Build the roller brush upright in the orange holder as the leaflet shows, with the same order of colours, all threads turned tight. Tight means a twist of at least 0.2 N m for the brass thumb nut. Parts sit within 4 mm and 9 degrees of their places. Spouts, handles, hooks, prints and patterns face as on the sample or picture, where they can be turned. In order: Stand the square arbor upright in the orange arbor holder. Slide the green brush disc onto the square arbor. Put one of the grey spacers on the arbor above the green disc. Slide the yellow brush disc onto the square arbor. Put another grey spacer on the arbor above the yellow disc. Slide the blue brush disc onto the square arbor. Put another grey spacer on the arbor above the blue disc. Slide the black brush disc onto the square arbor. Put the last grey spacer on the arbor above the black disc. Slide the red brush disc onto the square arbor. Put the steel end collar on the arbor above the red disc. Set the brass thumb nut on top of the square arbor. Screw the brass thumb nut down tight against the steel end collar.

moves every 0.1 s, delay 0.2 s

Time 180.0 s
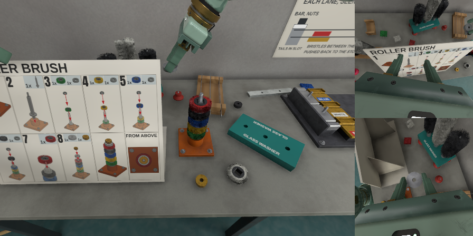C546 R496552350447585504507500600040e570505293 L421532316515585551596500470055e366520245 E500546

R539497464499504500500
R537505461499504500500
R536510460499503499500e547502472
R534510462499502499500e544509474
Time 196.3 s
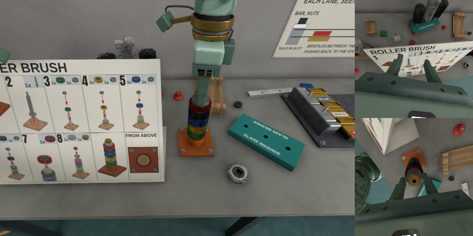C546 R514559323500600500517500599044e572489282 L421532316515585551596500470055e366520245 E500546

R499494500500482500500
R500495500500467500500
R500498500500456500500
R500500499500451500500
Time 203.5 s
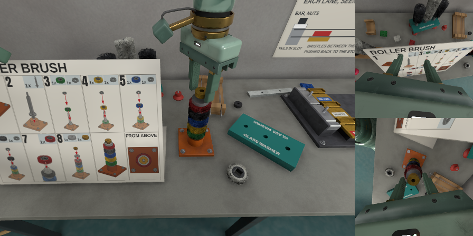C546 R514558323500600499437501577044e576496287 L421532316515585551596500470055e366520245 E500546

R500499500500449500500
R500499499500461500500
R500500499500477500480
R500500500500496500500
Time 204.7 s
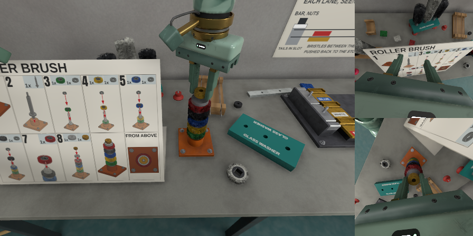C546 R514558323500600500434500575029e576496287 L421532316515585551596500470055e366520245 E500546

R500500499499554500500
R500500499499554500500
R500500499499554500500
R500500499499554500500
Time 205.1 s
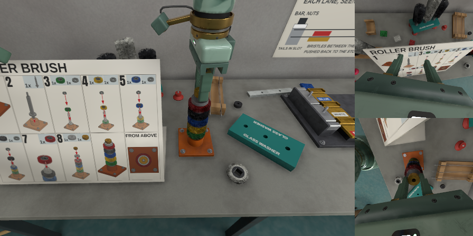C546 R514558323500600500499500600029e575495286 L421532316515585551596500470055e366520245 E500546

R499500499499554500500
R499500499499554500500
R500500499499554501500
R500500499500554501500e500496497
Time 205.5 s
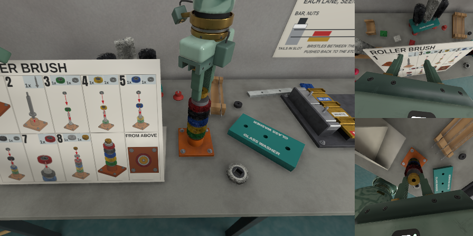C546 R514558323501600500572500569029e575494286 L421532316515585551596500470055e366520245 E500546

R500500499499554501500
R499500500499554501500
R499500500499554501500
R499500500500554501500
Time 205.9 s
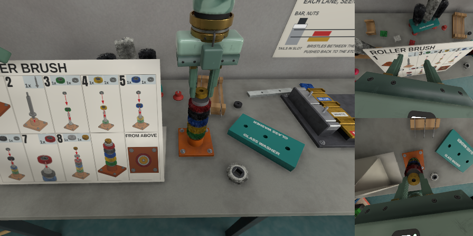C546 R514558323501600500600499496029e574493285 L421532316515585551596500470055e366520245 E500546

R500500500500554501500e497494496
R500500500500554501500
R500500500500554500500
R500500500500554500500
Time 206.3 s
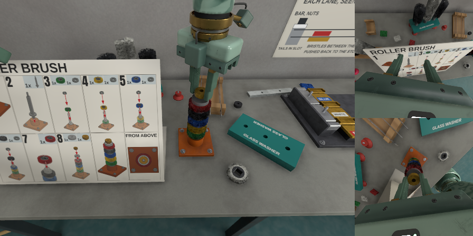C546 R514558323500600499557499418029e572490283 L421532316515585551596500470055e366520245 E500546

R500500500500554500500
R500500500500554500500
R500500500500552500500
R500500500500539501500
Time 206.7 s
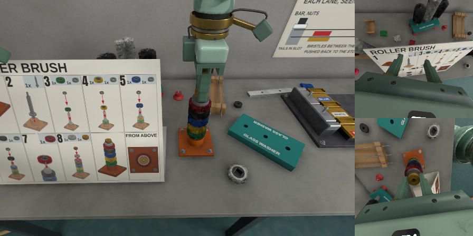C546 R514558323500600499490499400029e571489282 L421532316515585551596500470055e366520245 E500546

R500500499500525501500
R500500499500512500500
hold
hold
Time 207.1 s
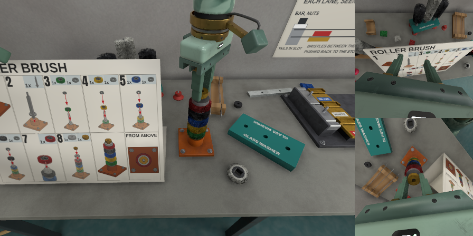C546 R514558323500600500436500423029e570487281 L421532316515585551596500470055e366520245 E500546

hold
R500499500499492501515
R500499500500482500500
R500499499500467500500
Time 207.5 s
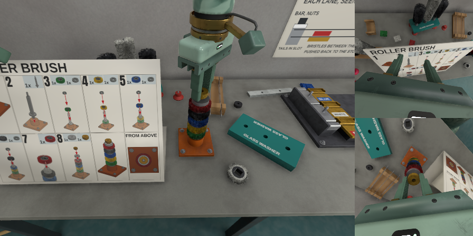C546 R514558323500600500435500424029e570487281 L421532316515585551596500470055e366520245 E500546

R499499499500454500500
R500499500500449500500
R500500500500448500500
R500500499500447500500
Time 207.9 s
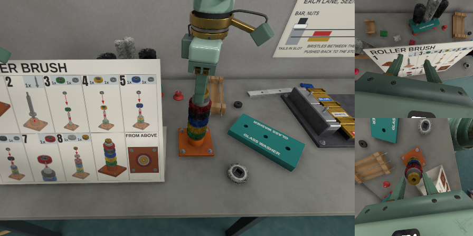C546 R514558323500600499493499400044e572489283 L421532316515585551596500470055e366520245 E500546

R500499499501447500500
R500499499501447500500e502502501
R500499499500447500500
R500499500500447500500
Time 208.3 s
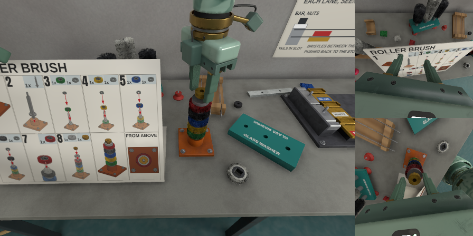C546 R514558323500600500559500419044e573491284 L421532316515585551596500470055e366520245 E500546

R500500500500447500500
R501500499501447500500
R500500499501447500500
R500499499500447500500
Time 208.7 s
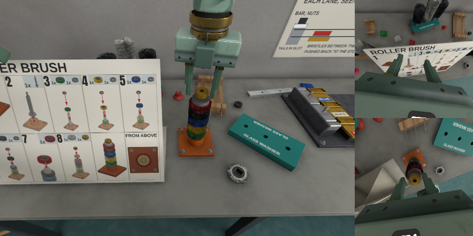C546 R514558323500600499599500486044e574493285 L421532316515585551596500470055e366520245 E500546

R500499500500447500500e500501501
R500500500500447500500
R500500499500447500500
R500500499500448500500
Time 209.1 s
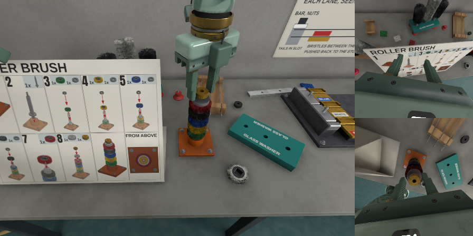C546 R514558324500600499572500569044e574494286 L421532316515585551596500470055e366520245 E500546

R501499500501448501500
R500499499501447501500
R500499499500447500500
R500500500500447499500
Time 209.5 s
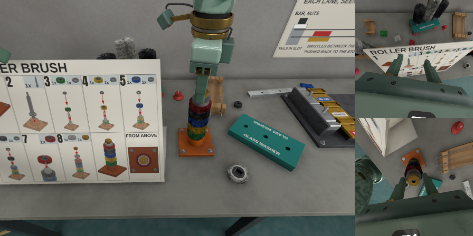C546 R514558323500600500512500599044e575495287 L421532316515585551596500470055e366520245 E500546

R500500500500447500500e498499500
R500500499500447500500
R500499499501447500500
R500500499501447500500
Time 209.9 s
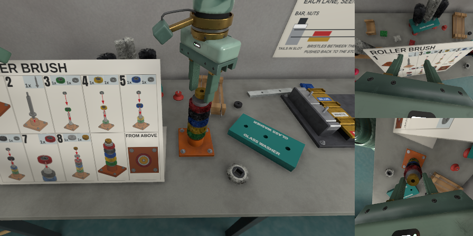C546 R514558324500600499430501571044e575496287 L421532316515585551596500470055e366520245 E500546

R501499499500450500500
R501499499500462500500
R500499500500477500481
R500500500500496500500
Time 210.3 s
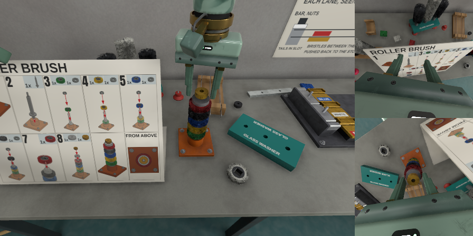C546 R514558323500600499401500514044e576497287 L421532316515585551596500470055e366520245 E500546

R500500500500513500500
R500500499500532500500
R500500499500548500495
R500500499500554500500
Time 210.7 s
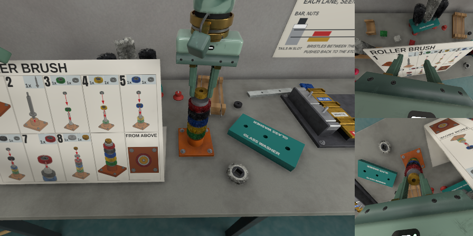C546 R514558323500600499403500525028e576497288 L421532316515585551596500470055e366520245 E500546

R500500500499554500500e497496498
R500500500499555500500
R500500499500555500500
R500500499500554500500
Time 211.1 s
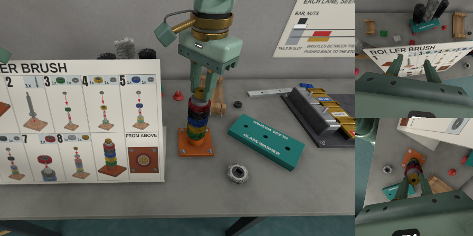C546 R514558324500600499443501582028e576496287 L421532316515585551596500470055e366520245 E500546

R500500499499554501500
R499500499499555501500
R499500499499555500500
R500500499499555500500
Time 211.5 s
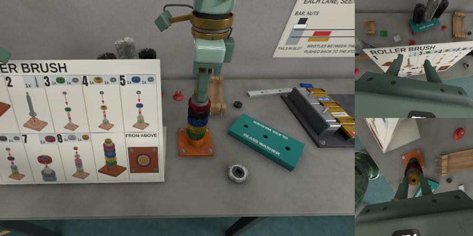C546 R514558323500600500521500598028e575495287 L421532316515585551596500470055e366520245 E500546

R500500499499555500500
R500500499499555501500e498495497
R499500499499555501500
R499500499499554500500
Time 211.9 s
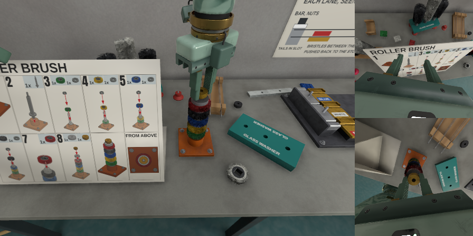C546 R514558323500600500586500551028e575495286 L421532316515585551596500470055e366520245 E500546

R500500499499554501500
R500500499499555501500
R499500499499555501500
R499500500500555501500
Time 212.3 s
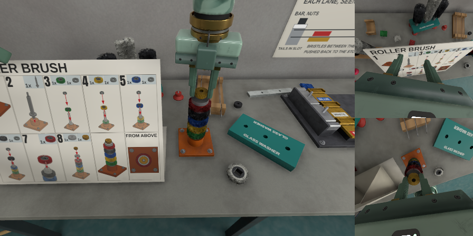C546 R514559323501600500596499472028e574492285 L421532316515585551596500470055e366520245 E500546

R500500500500554501500
R500500500500554501500
R499500500500555501500
R500500500500555501500e496494496
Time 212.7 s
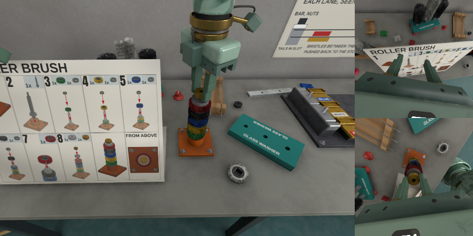C546 R514559323500600499535499406028e573491284 L421532316515585551596500470055e366520245 E500546

R500500500500552501500
R500500500500540500500
R500500500500525500500
R500500500500512500500
